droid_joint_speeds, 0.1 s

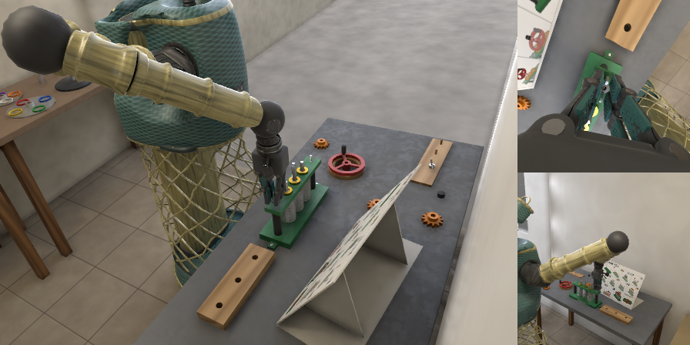R joints 152 53 15 134 -76 -56 -45, 517 -326 167, 0 0 -100, -99 -16 0, 13. Torso joints 646. Base. Camera 982 -1028 862, -47 65 -59, 85 52 -10

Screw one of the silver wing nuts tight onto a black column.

[0.00, 0.00, 0.00, 0.00, 0.00, 0.00, 0.00, 1.00, 0.000, 0.000, 0.000, 0.00]
